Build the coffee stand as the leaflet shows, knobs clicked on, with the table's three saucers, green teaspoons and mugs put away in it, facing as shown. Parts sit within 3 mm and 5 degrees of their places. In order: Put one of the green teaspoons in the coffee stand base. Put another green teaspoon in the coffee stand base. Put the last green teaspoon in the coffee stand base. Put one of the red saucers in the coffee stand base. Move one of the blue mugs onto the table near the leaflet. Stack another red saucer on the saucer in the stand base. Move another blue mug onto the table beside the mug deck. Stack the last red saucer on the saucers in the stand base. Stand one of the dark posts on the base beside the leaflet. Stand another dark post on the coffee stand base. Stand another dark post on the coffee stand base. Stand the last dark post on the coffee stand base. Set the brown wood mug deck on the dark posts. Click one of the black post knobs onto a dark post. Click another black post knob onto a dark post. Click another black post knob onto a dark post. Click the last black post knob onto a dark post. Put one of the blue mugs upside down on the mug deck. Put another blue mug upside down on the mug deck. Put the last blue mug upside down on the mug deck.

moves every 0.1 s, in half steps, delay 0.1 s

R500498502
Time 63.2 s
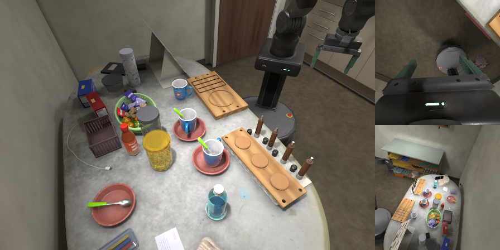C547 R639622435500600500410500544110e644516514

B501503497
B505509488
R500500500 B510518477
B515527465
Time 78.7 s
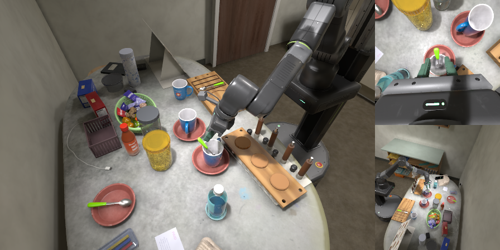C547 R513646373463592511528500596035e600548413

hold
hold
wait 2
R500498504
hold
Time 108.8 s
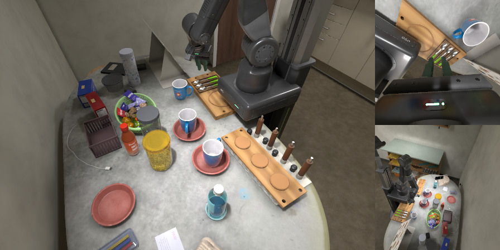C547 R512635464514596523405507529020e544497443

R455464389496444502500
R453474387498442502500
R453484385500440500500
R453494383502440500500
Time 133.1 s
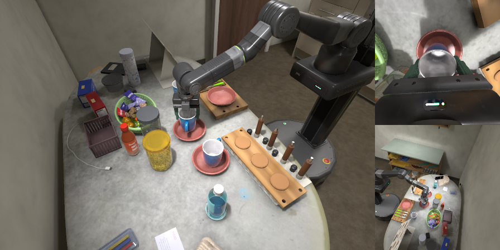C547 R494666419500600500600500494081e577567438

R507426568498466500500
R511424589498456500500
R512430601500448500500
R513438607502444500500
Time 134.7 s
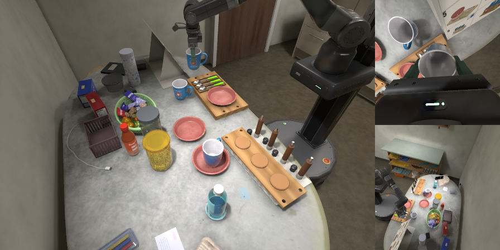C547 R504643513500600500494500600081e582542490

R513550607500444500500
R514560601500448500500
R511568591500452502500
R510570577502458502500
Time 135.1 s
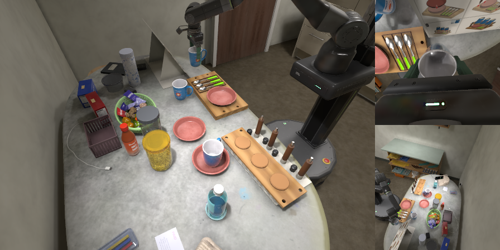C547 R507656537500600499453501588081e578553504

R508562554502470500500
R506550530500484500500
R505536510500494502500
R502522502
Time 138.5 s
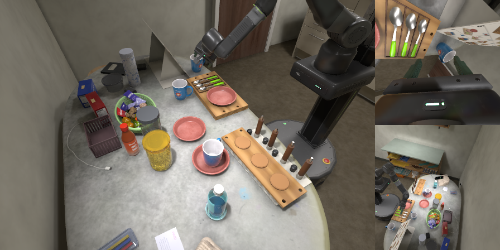C547 R516646499476574563422447532061e589533462

R512498373502456524460
R514504373492456523460
R512510373485458519470
R514520371479460514500
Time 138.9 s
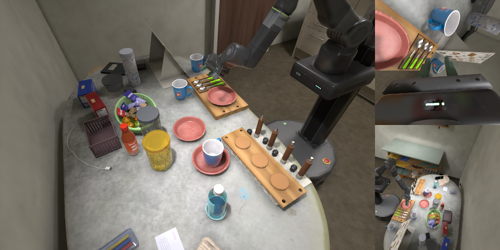C547 R518647470445567550426433507016e595529454

R514530371477462510500
R516542376474464504500
R515552384474466498500
R514558397476468496500
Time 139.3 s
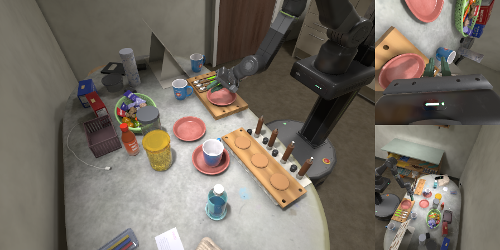C547 R522655442431569520429430498016e594532450

R511564407477472494500
R503568415481478491500
R493562434487484493500
R483548461
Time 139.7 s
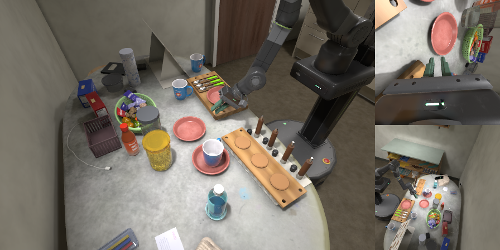C547 R524669421433574497426433494016e587542446

R481530483
hold
hold
R500498502
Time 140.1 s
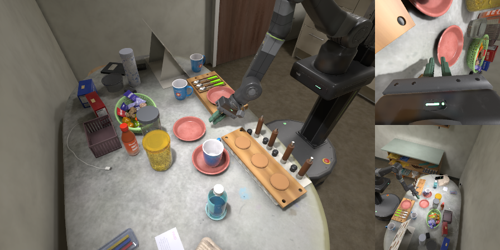C547 R522675417434575495426433494016e585546445

hold
hold
R500498502
R498498502
hold
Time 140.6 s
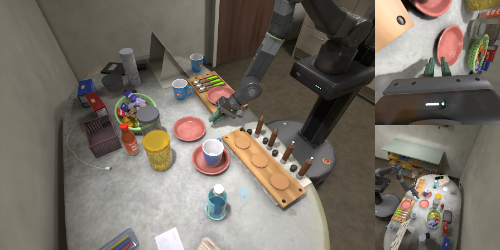C547 R521675418434575495426433494016e585546445

hold
hold
R492510501
R480524502
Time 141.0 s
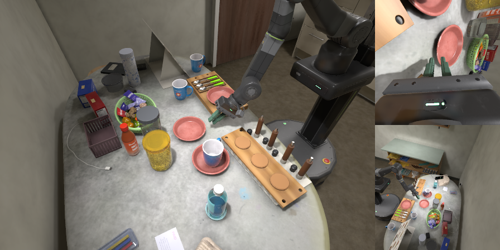C547 R520676418433574495426433494016e584548445

R476530502
R476528500
R480522500
R486516499
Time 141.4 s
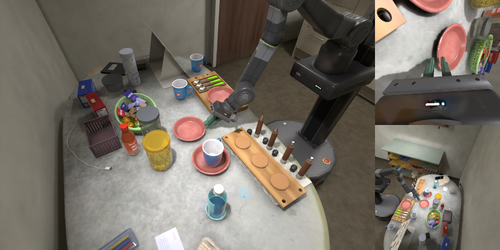C547 R515682418434575495426433494016e580554445

hold
hold
R502498502500500500484
hold
hold
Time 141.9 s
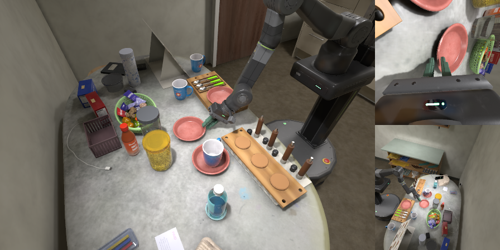C547 R514683418434575495426433494016e580556445

hold
hold
hold
hold
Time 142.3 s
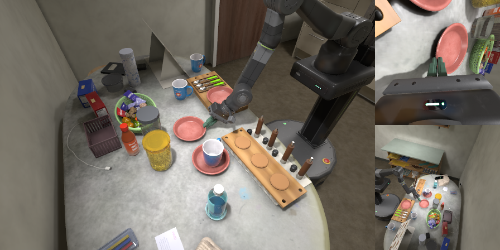C547 R514683418433574495426433494003e580555445

R502502500500500500500
hold
hold
R502484500
R504466502
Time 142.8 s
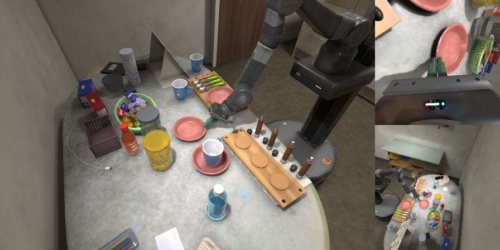C547 R514682418434575495426433494003e580555445

R515444513500506500500
R528428526500514498500
R545424543500524496500
R563430559500532496500
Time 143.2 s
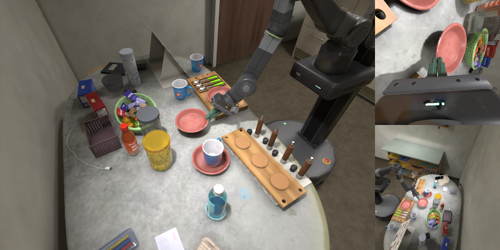C547 R520668423435576501424435502003e588541446

R576448574500540496500
R585468584502544498500
R589486585504546500500
R591496585504546502500
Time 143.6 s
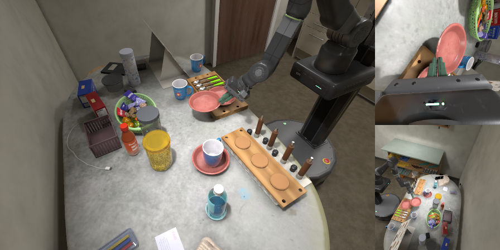C547 R538660440440577521427436526003e597530446

R583504580504542504500
R569512567502536506500
R548520544502526506500
R526524524502514502500
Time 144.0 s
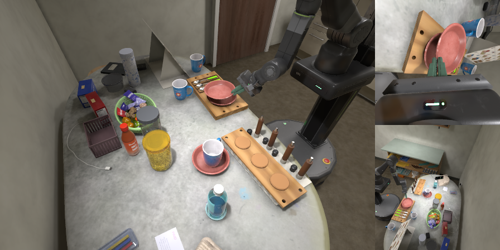C547 R552663454445575538439433543003e598530444

R513518509
hold
R502498502
R500498502500500502500
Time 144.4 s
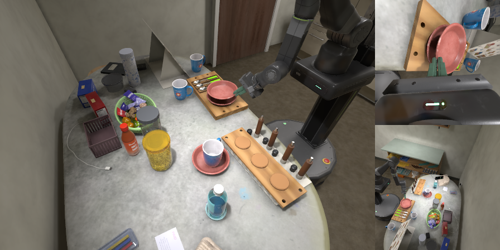C547 R554665455446575539439433544003e596532444

hold
hold
R502510500500500502500
R502524500
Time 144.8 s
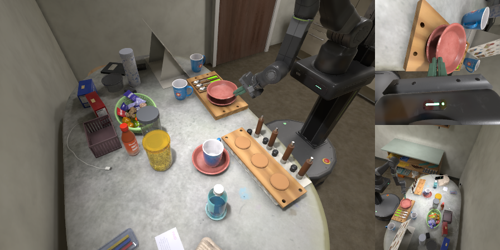C547 R554666455445574539440433544003e595534444

R502528500500502504500
R502524500
R502518500
R502514502500500500511
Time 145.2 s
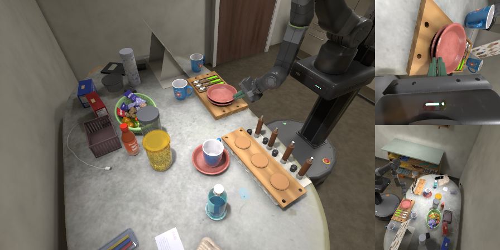C547 R554672455445573540442432544003e591539442

hold
R502502500
hold
hold
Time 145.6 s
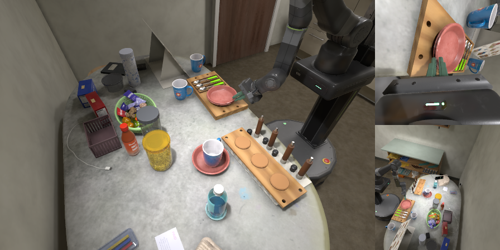C547 R554673455445573540442432544014e590540442

hold
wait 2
R511482491
R518466476500500498500
R504464450495498492500
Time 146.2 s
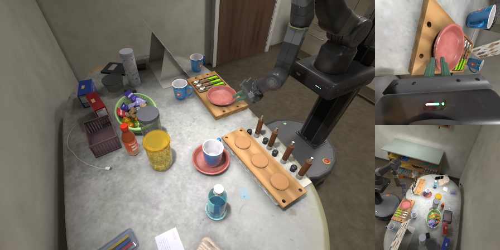C547 R555669453445574540441432544014e594537440

R482470427491498485500
R470476420491498483500
R468480422491498483500
R470482430491498483500
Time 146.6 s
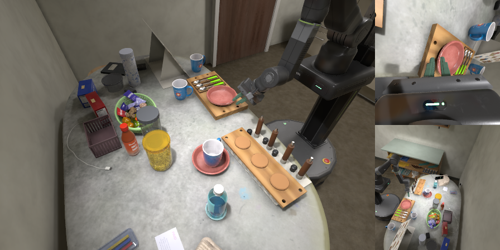C547 R550664436454582533433443547014e604531432

R471482432491498485540
R468482430491496485540
R466482428491496483540
R464482421488498481540
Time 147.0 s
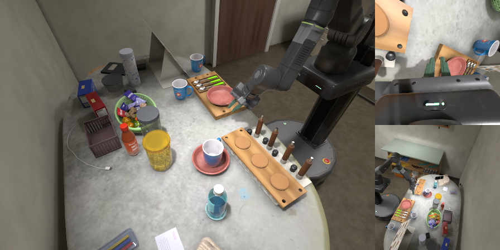C547 R542660420464590526425456549014e608531427

R461480413486498479540
R461478409486496479540
R461478409486494479540
R461478413486496479540
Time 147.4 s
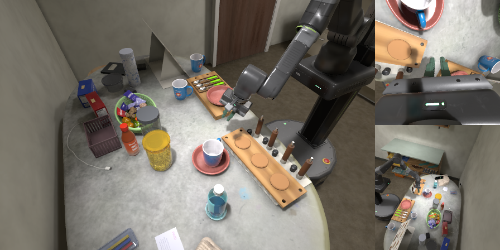C547 R533656400479596516418474551032e606537422

R461478417486496481540
R464480423489496483540
R466484426489496485540
R468490430489498485540
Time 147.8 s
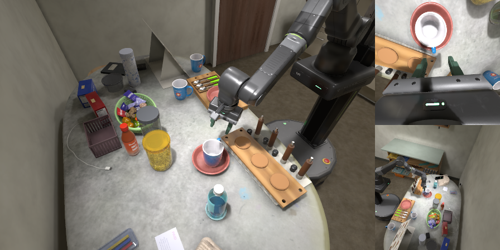C547 R525652382492599506414490550063e600548417

R471498438489498487540
R479512458491498491521
R488522477494498494500
R495516492
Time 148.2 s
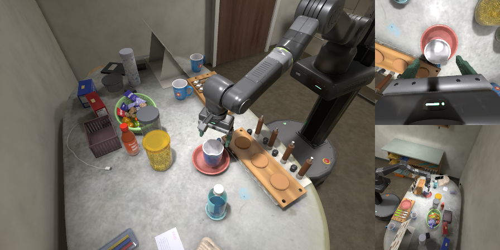C547 R520655371500600500413500549094e595561414

R500504500
R502498502
hold
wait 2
R500520502
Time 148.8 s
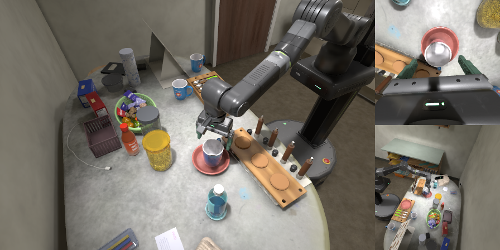C547 R520655371500600500413500549106e595562413

R500542502
R500556502
R500556502
R500546504
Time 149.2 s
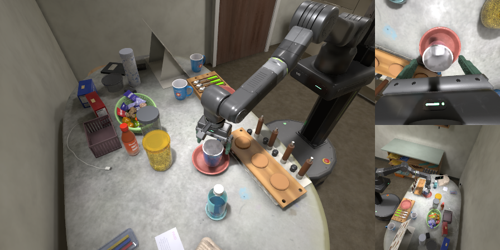C547 R519665371500600500413500549106e593568412

R500532502
R502514502
R502504502
hold
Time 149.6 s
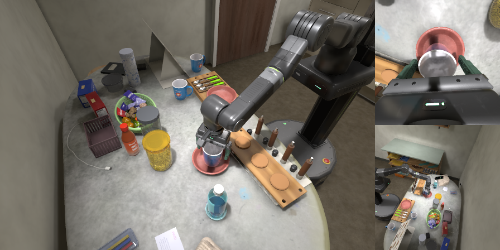C547 R519671371500600500413500549106e592571411

R502498502500500500460
R502498502500500500460
R500498502500500500460
R500498502500500500460
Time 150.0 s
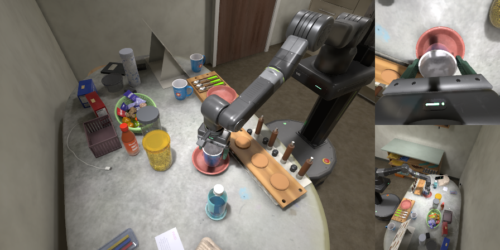C547 R519671371500600500413500549081e592571411

R502498502500500500490
R502498502500500500490
R502498502500500500490
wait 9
R502480504
R504458502500502500500
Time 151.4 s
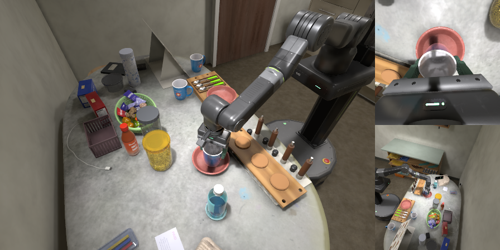C547 R519671371500600500413500549081e592570412

R515436491500508500500
R534428475500514500500
R560442451500524500500
R585464433500536500500
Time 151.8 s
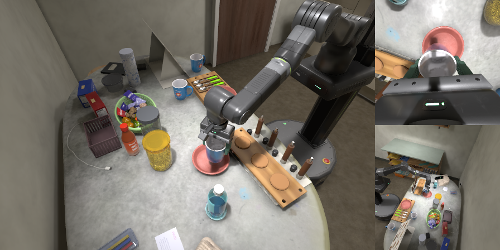C547 R525658367500600500417500556081e599560410

R596482424500542500500
R598488422500542500500
R598492422500542500500
R598494422500542500500
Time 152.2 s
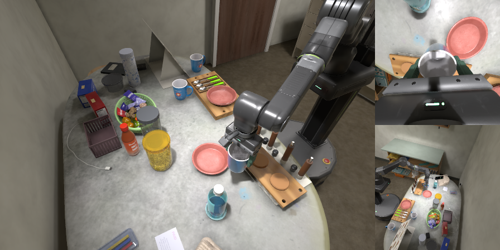C547 R546655350500600500439500579081e612555401

R598498424500542500500
R598498424498542500500
R598498424498542500500
R596498424500542500500
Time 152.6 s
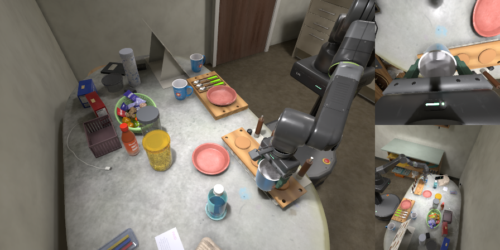C547 R567655332500600500468500595081e624555393

R596504424500542500500
R594512426498540500500
R583532435498536500500
R564554451500528498500
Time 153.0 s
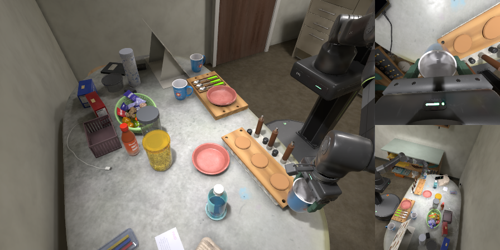C547 R588658315499600500498500600081e636562384

R538558473500516498500
R515548491498506500500
R504532500498502500500
R502520502
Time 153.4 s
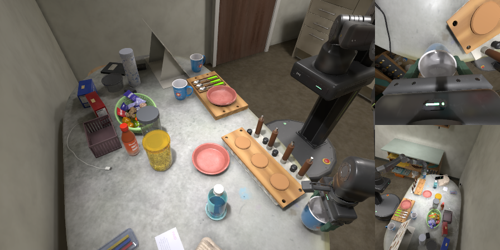C547 R595670309500600500509500600081e638570380

R500508502
hold
hold
R500500504500500500519
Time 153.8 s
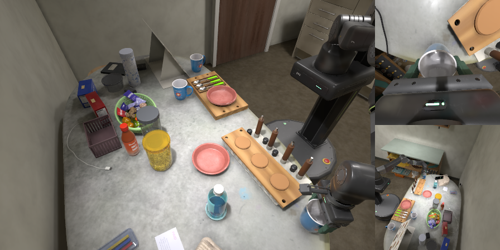C547 R595672309500600500509500600081e637571380

hold
hold
hold
hold
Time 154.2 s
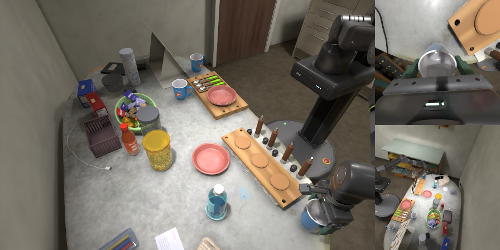C547 R595673309500600500509500600100e637571380

hold
R502484502
R502462502
R493442511498500500500
